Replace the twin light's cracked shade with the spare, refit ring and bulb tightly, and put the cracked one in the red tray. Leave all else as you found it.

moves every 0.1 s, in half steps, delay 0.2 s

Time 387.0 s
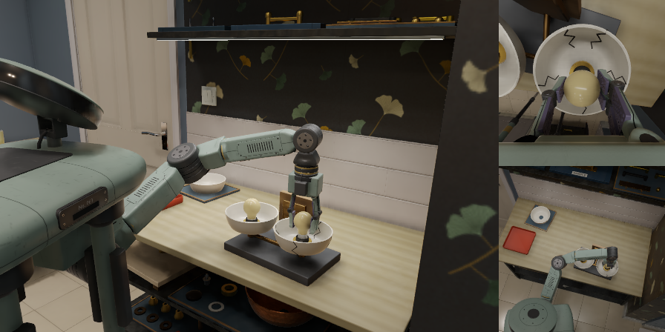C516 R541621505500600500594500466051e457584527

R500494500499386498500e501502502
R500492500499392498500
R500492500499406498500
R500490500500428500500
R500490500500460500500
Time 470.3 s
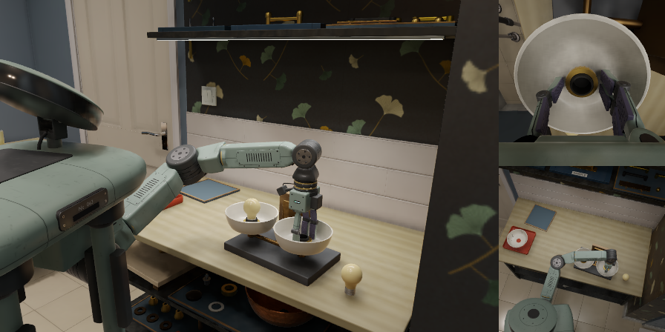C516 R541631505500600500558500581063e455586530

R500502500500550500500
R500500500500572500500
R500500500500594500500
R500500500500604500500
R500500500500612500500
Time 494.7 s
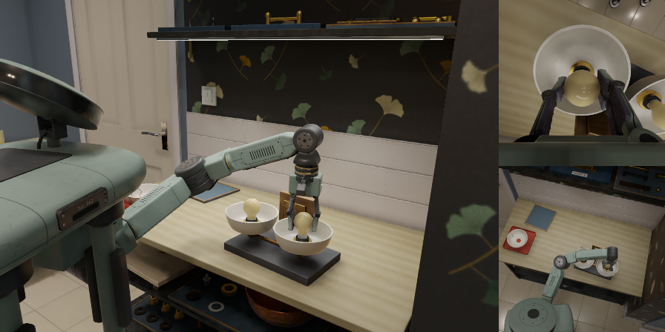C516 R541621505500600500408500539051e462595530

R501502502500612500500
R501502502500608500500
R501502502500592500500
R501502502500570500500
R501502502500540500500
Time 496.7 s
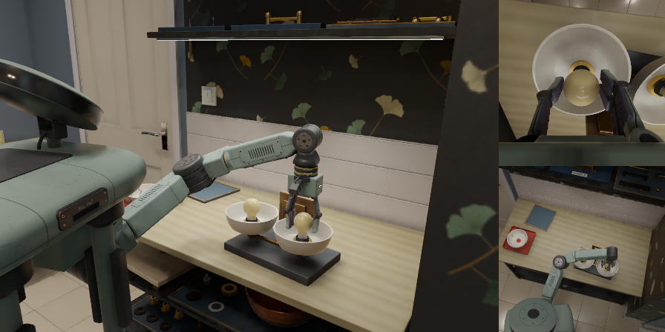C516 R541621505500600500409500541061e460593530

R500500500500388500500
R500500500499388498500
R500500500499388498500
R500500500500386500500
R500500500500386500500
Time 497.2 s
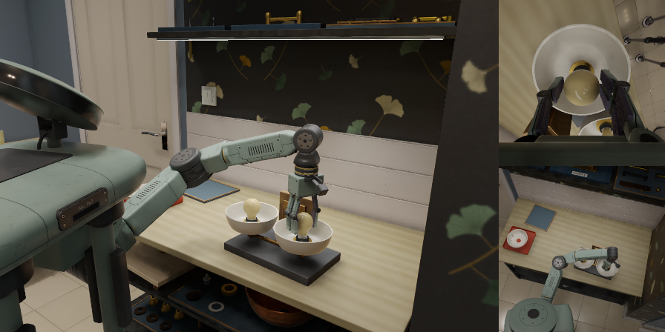C516 R541621505500600500416500445061e458588529

R502500499500388500500e499496498
R500500500500390500500
R500500500499388498500e501502502
R500500500499388498500e498502501
R500500500500388500500
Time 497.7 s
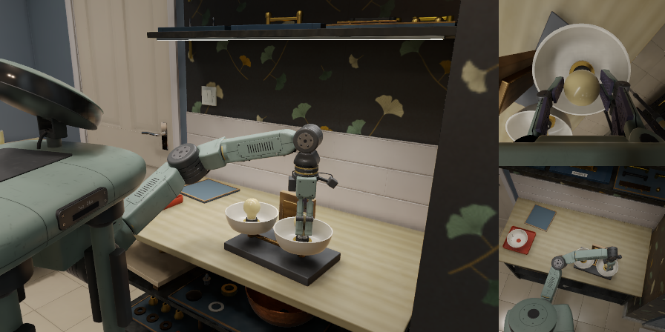C516 R541621505500600500502500400061e457585527

R500500500500386500500e503502501
R499498498500388500500
R500502500500388500500e498500501
R500500500500388500500e501504502
R500500500500390500500
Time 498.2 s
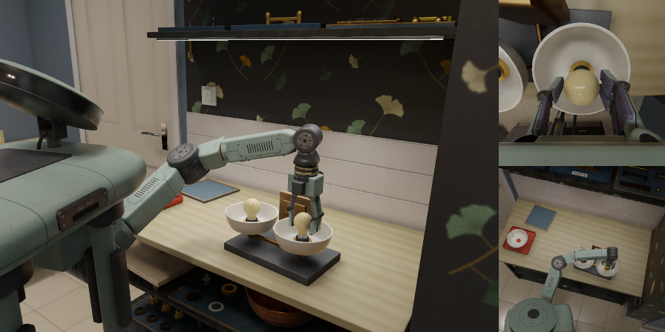C516 R541621505500600500580500439061e457584528

R500500500500386500500e501506502
R500500500500388500500
R500500500499390498500e496494498
R500500500500406500500
R500500500500432500500
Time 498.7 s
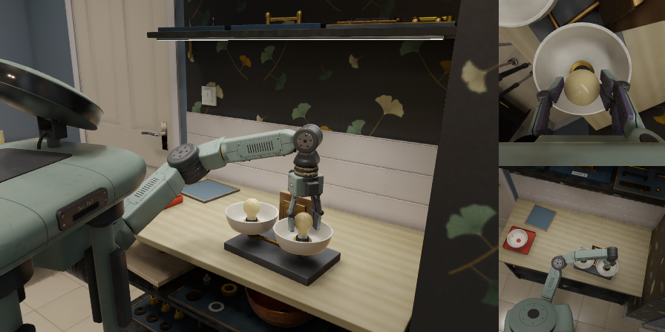C516 R541621505500600500590500543061e457585527

R500500500500460500500
hold
hold
hold
R500500500500512500487
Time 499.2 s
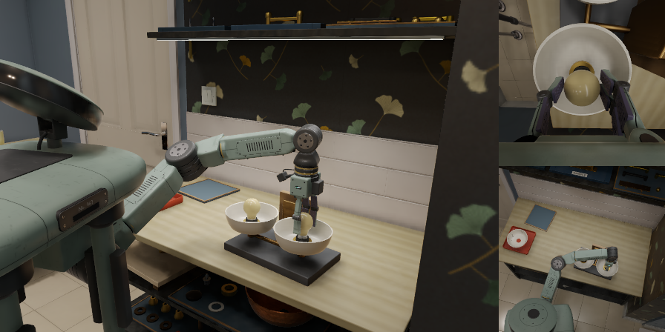C516 R541621505500600500555500583061e456582526

R500500500500526500500
R500500500500550500500
R500500500500572500500
R500500500500592500500
R500500500500604500500
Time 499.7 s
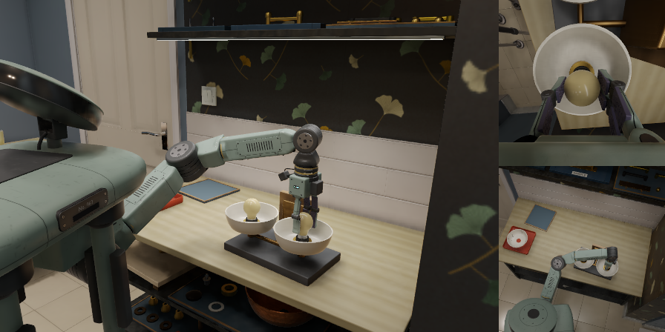C516 R541621505500600500570500571052e456583527

R500500500500610500500
R500500500500612500500
R500500500500612500500
R500500500500612500500
R500500500501614502500
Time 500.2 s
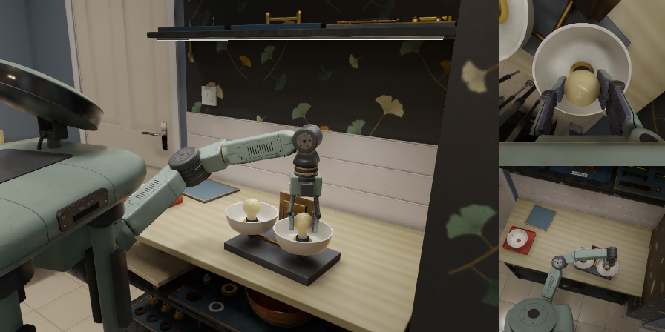C516 R541621505500600500600500498051e458588529

R500500500501614502500
R500500500501612502500e509520503
R500500500501610502500
R500500500501612502500
R500500500501614502500
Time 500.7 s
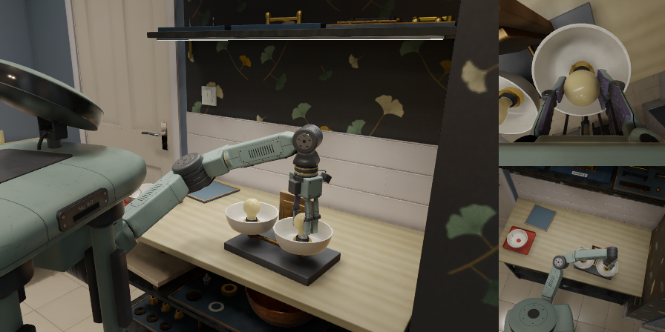C516 R541621505501600500542500409051e460593530

R498500501500614500500e497496499
R498500501502610499500
R498500501502612499500
R498500501500614500500
R498500501502612499500e498494501
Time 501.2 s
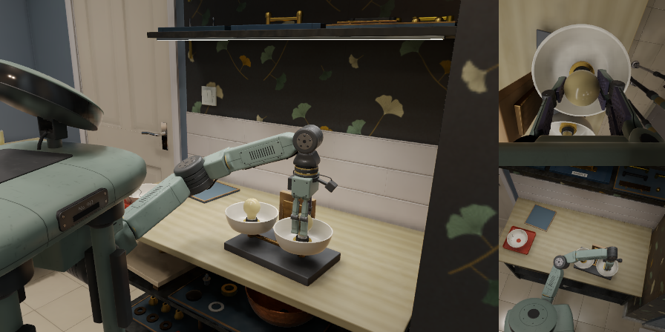C516 R541621505500600500447500415051e461594530

R498500501502610499500
R498500501502610499500
R498500501500612500500e498500501
R499500503500614500500e494488499
R499500503500614500500
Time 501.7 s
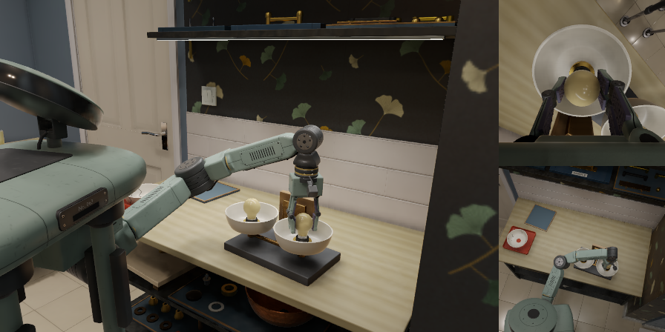C516 R541622505500600500400500500051e462596530

R499500503502614499500
R501500502502612499500
R501500502500612500500e499494498
R501500502500610500500
R501500502500594500500
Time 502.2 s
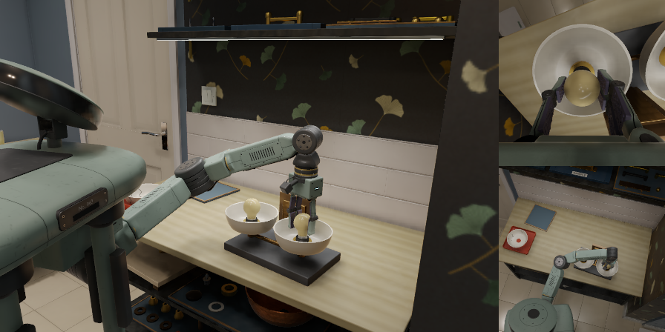C516 R541622505500600500447500585051e462596530

R501500502500570500500
R501500502500540500500
hold
hold
hold
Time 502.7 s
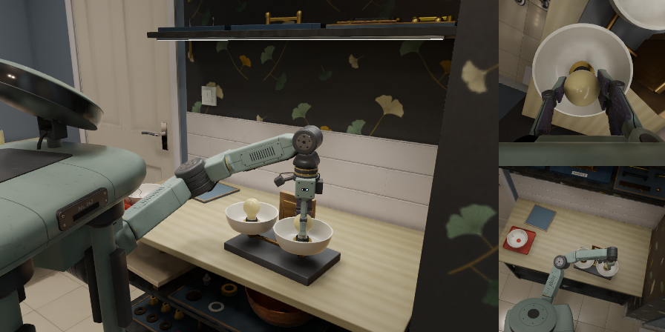C516 R541622505500600500516500599051e462596531

R501500502500488500510
R501500502500472500500
R500500500500448500500
R501500497500426500500
R502500499500406500500
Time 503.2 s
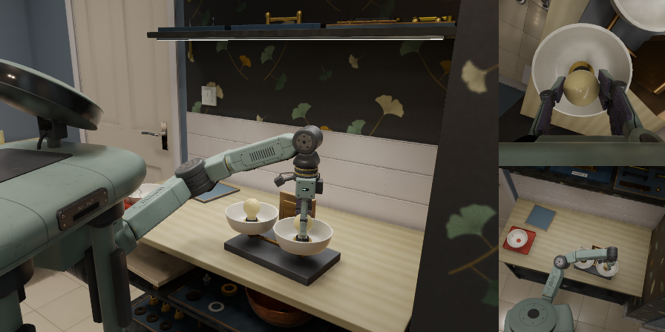C516 R541622505500600500509500600058e462596530

R500500500500396500500
R500500500500388500500
R500500500500388500500
R500500500500386500500
R500500500499386498500
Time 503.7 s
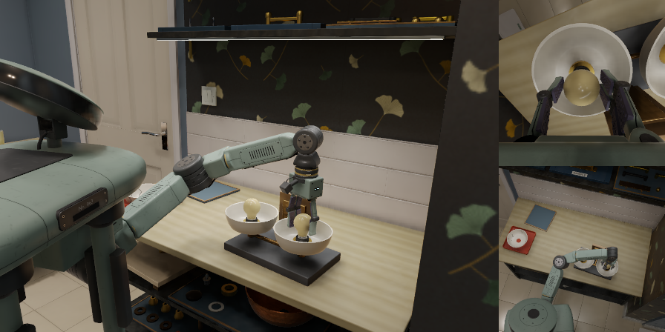C516 R541622505500600500433500574061e460593530

R500500500499388498500
R500500500500388500500e488474493
R500500500500388500500
R500498500500386500500
R500500500500390500500e496496498
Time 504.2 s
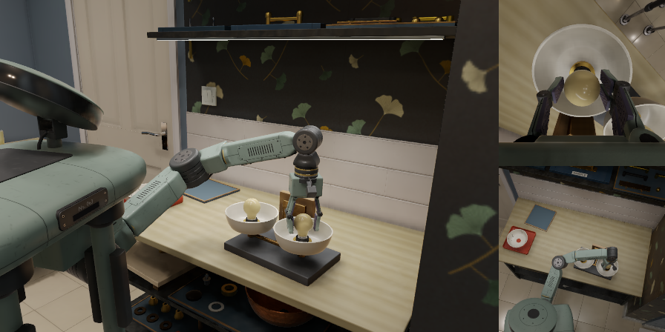C516 R541622505500600500400500493061e458588529

R500500500500388500500
R500500500500388500500e497498499
R500498500500388500500e501504502
R500500500499386498500
R500502500500386500500e498502501
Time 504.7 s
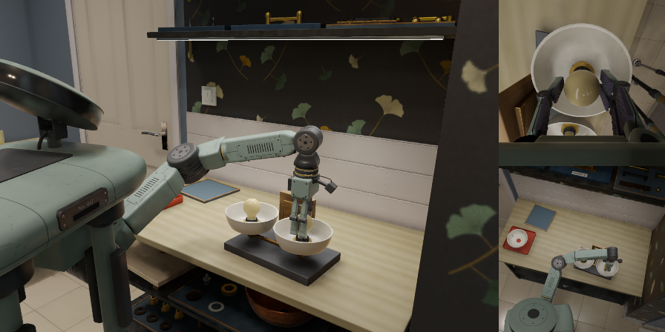C516 R541622505500600500462500408061e457584528

R500498500500388500500e501504502
R501500497500388500500
R500500500500386500500e500502500
R500500500500388500500
R500502500500388500500e500500500
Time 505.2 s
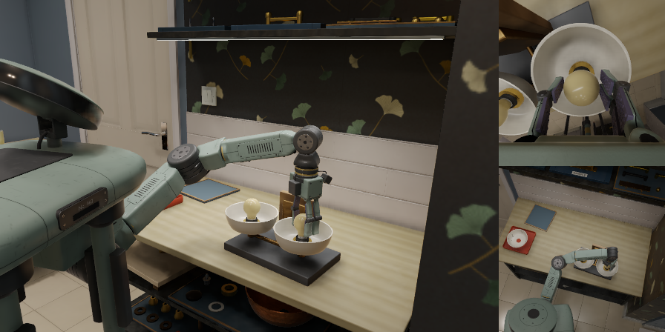C516 R541622505500600500558500419061e457585528

R500500500500386500500e501502502
R500500500500386500500
R500500500500386500500e501506502
R500498500500386500500
R500500500499392498500e497496499
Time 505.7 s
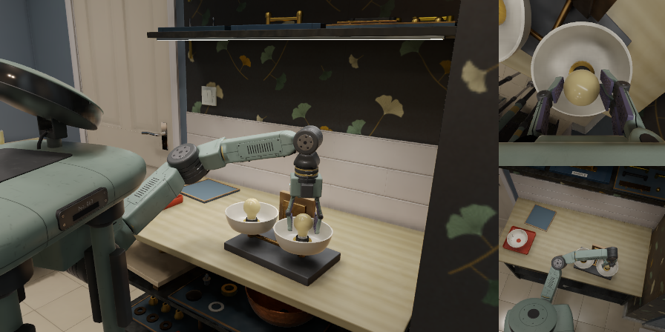C516 R541622505500600500600500495061e457585528

R500500500500408500500
R500500500500430500500
R500500500500462500500
R500500500500486500500
hold
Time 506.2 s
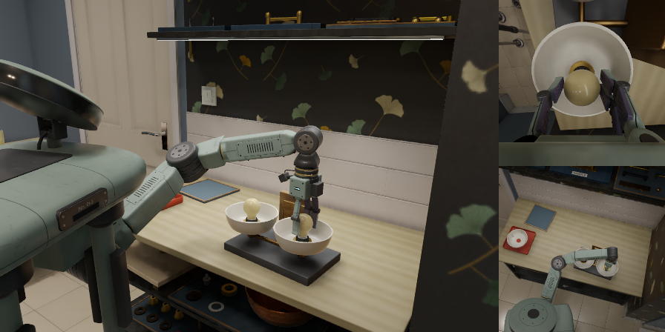C516 R541622505500600500560500580061e456583527

R500500500500500500500
hold
R500500500500502500487
R500500500500512500500
R500500500500524500500
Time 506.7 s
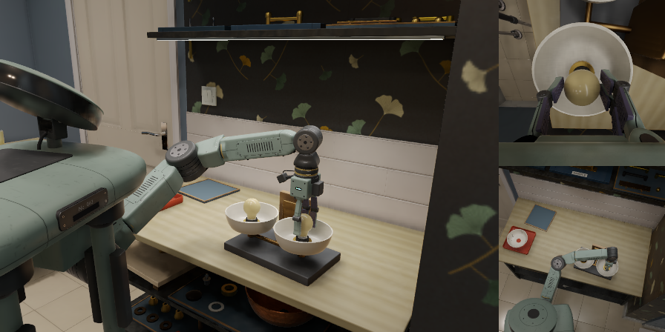C516 R541622505500600500555500584061e456583527

R500500500500548500500
R500500500500572500500
R500502500500590500500
R500502500500604500500
R500502500500608500500
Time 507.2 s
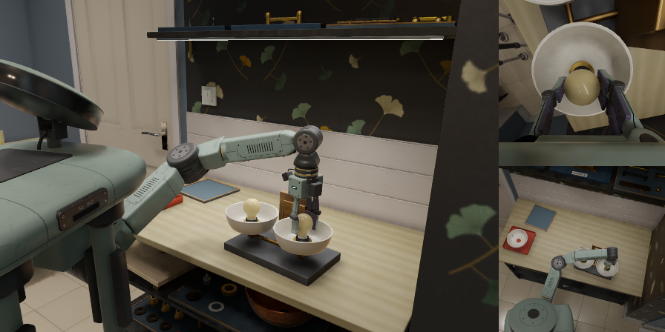C516 R541622505500600500584500554051e457584527

R500502500500612500500
R500502500500608500500
R500502500500608500500
R500502500500610500500
R500500500500610500500
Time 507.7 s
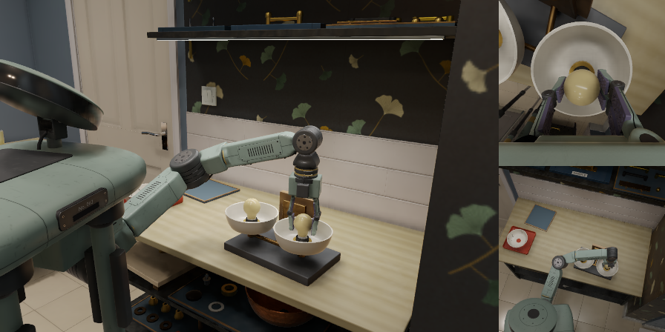C516 R541622505500600500596500471051e458589529

R500500500501612502500
R500500500501608502500e511522502
R500500500501610502500
R500500500501610502500
R502500499500608500500e499496498
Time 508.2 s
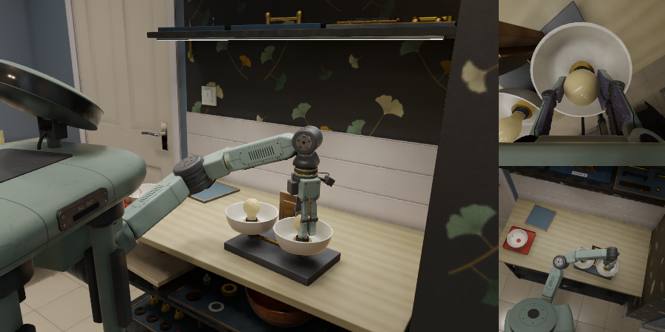C516 R541622505500600500519500402051e460594530

R502500499500610500500
R502500499502610499500
R500500500500612500500
R500500500500610500500e494490499
R500500500502610499500
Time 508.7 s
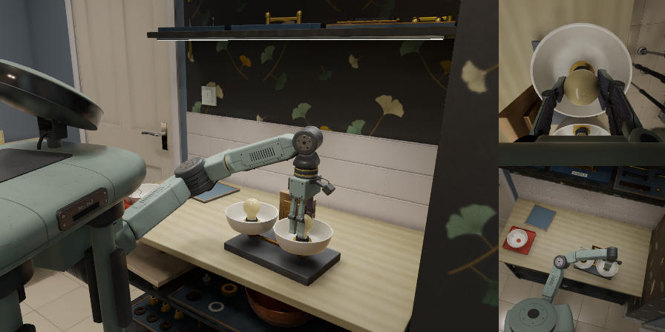C516 R541622505500600500429500430051e461596531

R502500499502610499500
R502500499500608500500
R500500500500608500500e496492501
R500500500500610500500
R500500500500610500500
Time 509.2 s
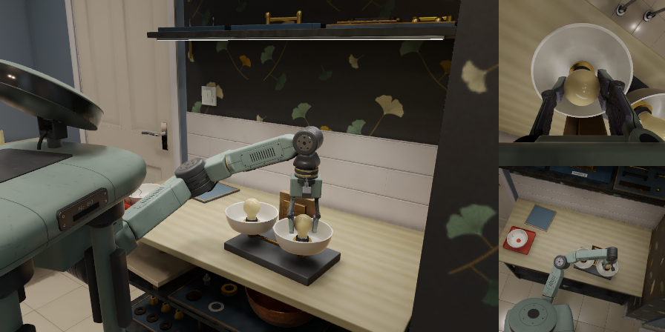C516 R541622505500600500401500510051e462596530

R500500500500610500500
R499500498500610500500e494490499
R500500500500608500500
R500500500500592500500
R500500500500570500500
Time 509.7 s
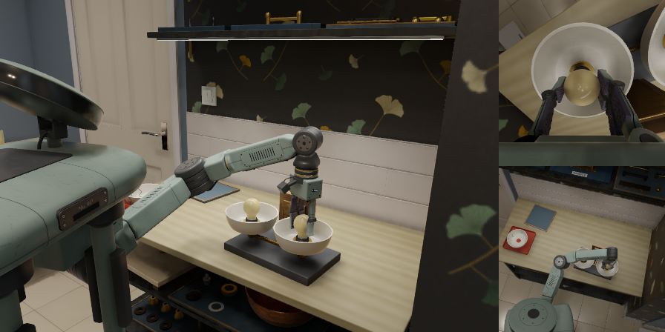C516 R541623505500600500462500592051e461596531

R500500500500538500500
hold
R500500500500502500500
hold
R500500500500498500510
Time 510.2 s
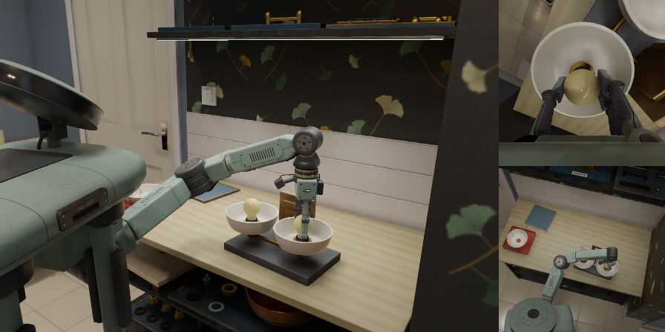C516 R541623505500600500503500600051e462596531

R500500500500488500500
R500500500500476500500
R500500500500452500500
R500500500500428500500
R500500500500410500500
R500500500500396500500
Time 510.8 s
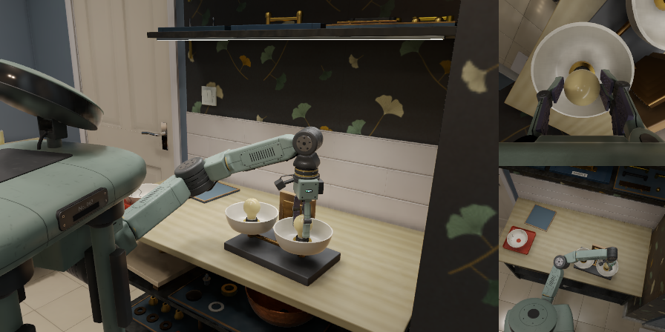C516 R541623505500600500485500599061e461595531

R498500501500392500500
R498498501500390500500
R500498500500390500500
R500500500499390498500
R500502500499390498500
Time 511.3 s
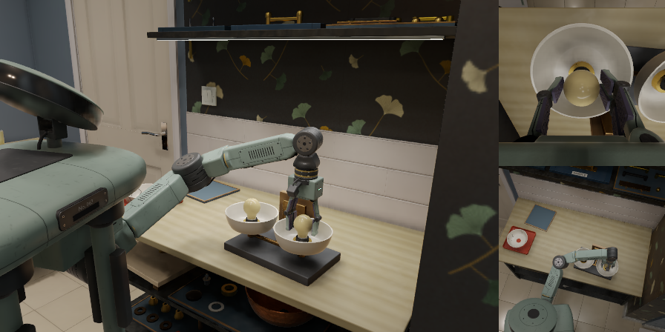C516 R541623505500600500413500549061e460592530

R500500500500390500500e488476493
R500500500500390500500
R500498500500390500500
R500500500500392500500e499498498
R500498500500390500500
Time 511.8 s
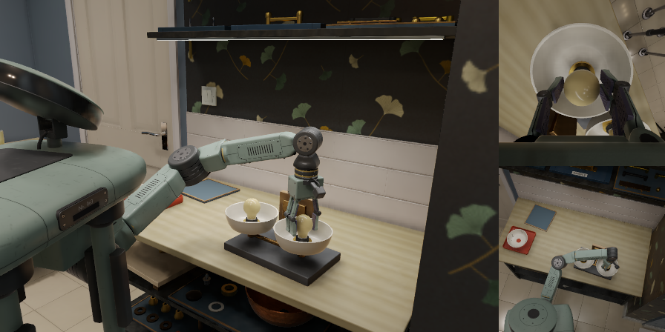C516 R541623505500600500411500454061e457586528

R500502500500390500500e501504502
R500498500499390498500e499504503
R500502500499392498500
R500500500500390500500e501502502
R499498498500390500500
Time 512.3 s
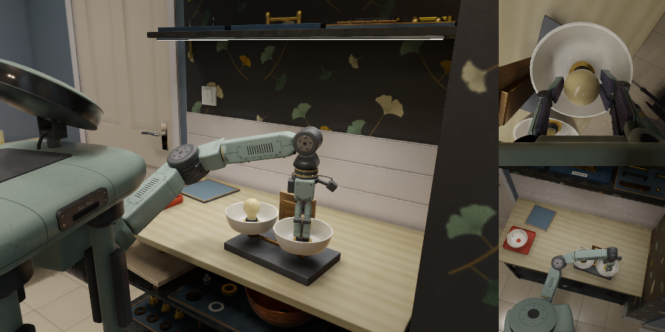C516 R541623505500600500480500402061e457586528

R500500500500388500500e502498499
R500500500500390500500e503504501
R500500500500394500500
R500500500500410500500
R500500500500430500500e499498498
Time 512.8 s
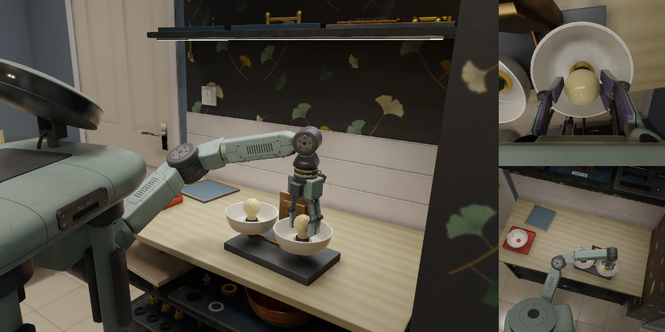C516 R541622505500600500571500429061e457585528

R500500500500462500500
R501502502500486500500
R500500500
hold
R500500500500506500487
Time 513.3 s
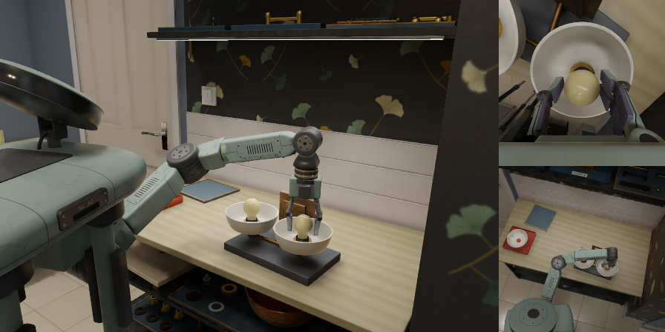C516 R541623505500600500598500482061e457585528

R500500500500526500500
R500500500500546500500
R500500500500558500500
R500500500500560500500
R500500500500562500500
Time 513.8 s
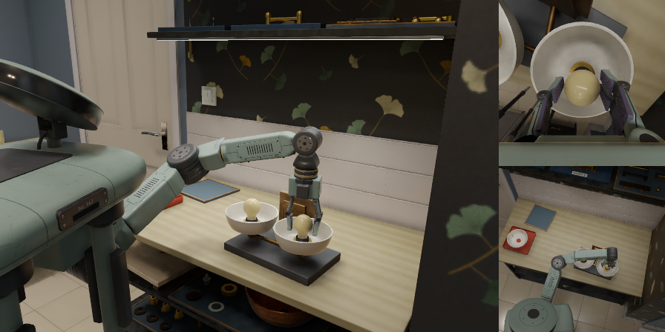C516 R541623505500600500596500471061e457586528

R499500498500562500500
R500500500500562500500
R500500500500560500500
R500500500500560500500
R500500500500560500500
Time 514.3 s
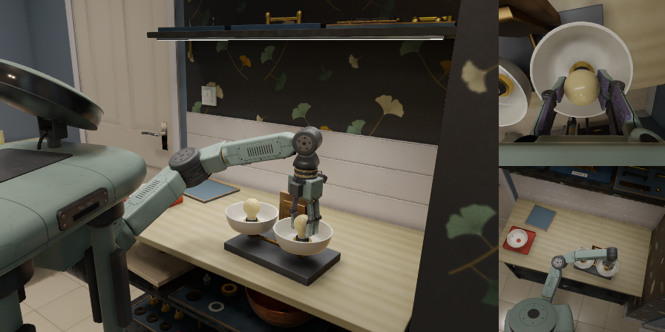C516 R541623505500600500563500422051e458588529

R500500500500560500500
R500500500501562502500
R500500500501562502500
R500500500500492500500
R500500500499468498500
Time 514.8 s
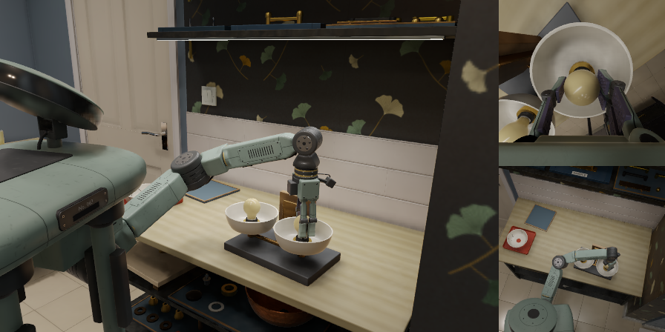C516 R541623505500600500515500401052e459591530

hold
hold
hold
R500500500500520500500
R500500500500536500500
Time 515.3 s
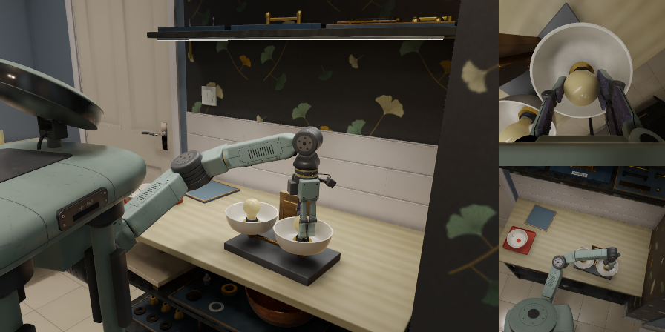C516 R541623505500600500518500402052e459591530

R498500501500528500500
hold
hold
R500500500500508500500
R500500500500516500500
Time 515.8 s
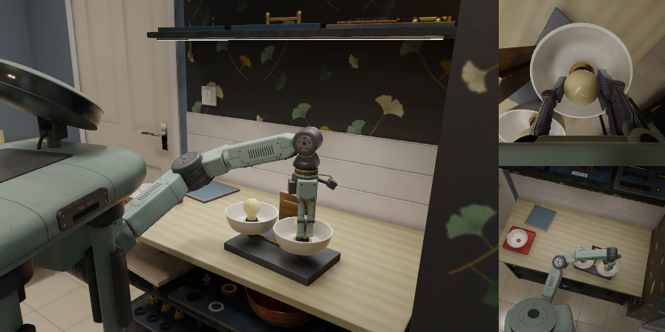C516 R541623505500600500501500400052e459591530

hold
R500500500500508500500
hold
hold
R500500500500502500529
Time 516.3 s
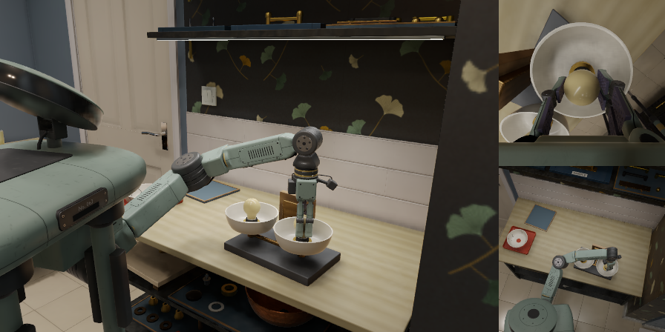C516 R541623505500600500495500400051e459592530

hold
hold
hold
hold
hold
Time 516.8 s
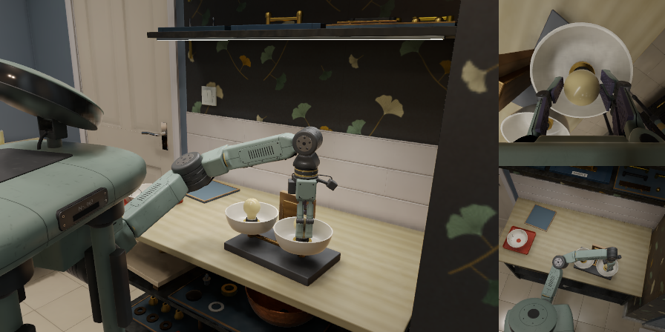C516 R541623505500600500494500400067e459592530

hold
hold
R500482500
R500460500
R500432500501496497500
R499416498502488492500
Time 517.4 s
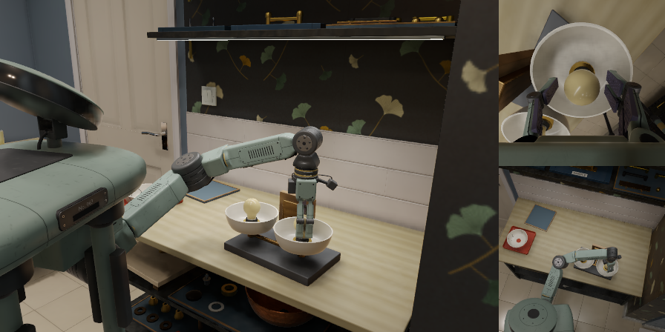C516 R541622505500600500494500400081e459591530

R488418496503472476500
R474432493506458465500
R463448491503454462500e421476540
R462462489500460467500e439502543
R468476492498470475500e456510534
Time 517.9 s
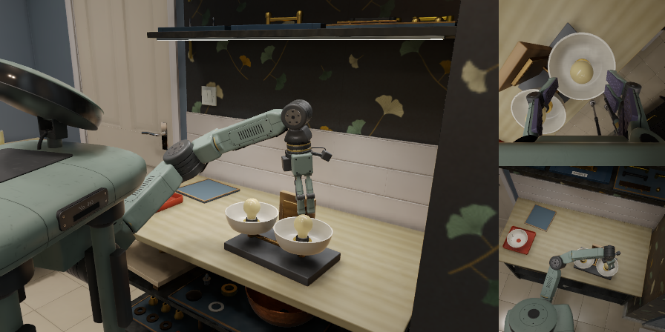C516 R538603504515599504513502401080e452581529

R475482495498480482500
R485490496
R496496498499498498500
R500502500
hold
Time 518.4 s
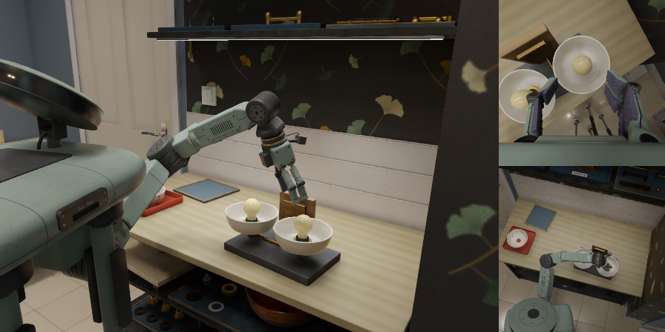C516 R531596502533594509536496407080e441581536

hold
hold
hold
hold
hold
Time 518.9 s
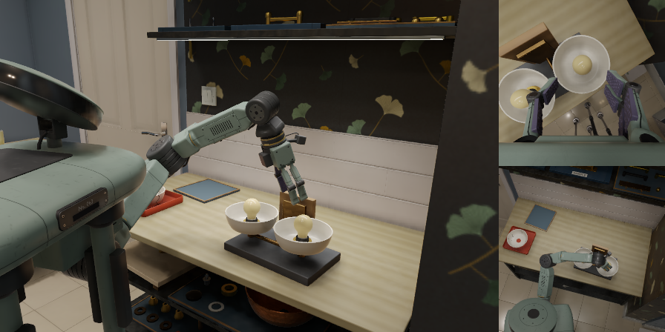C516 R531596502533594509536496407081e441581536

hold
hold
hold
hold
hold
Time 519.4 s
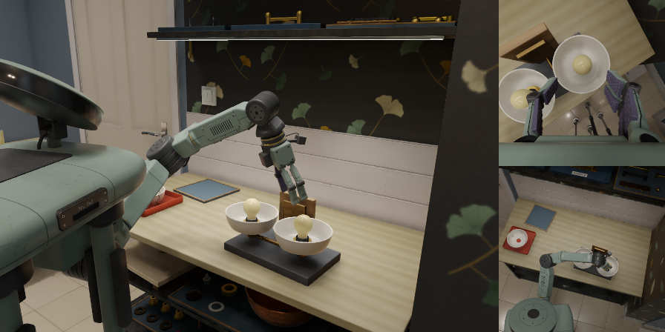C516 R531596502533594509536496407081e441581536

done
